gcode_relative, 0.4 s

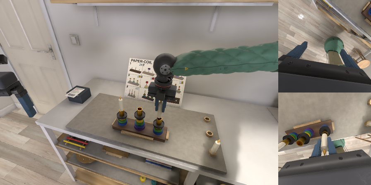R 601 -114 196, 0 0 -100, -35 -94 0, 19. L 447 364 326, 0 0 -100, 0 -100 0, 110. Camera 149 0 586, 83 -3 -55, -4 -100 0

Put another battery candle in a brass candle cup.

T1 G91 G1 X-0.3 Y0.0 Z-0.9 A0.0 B0.0 C0.0 S0.5
T2 G91 G1 X-0.5 Y-0.1 Z0.3
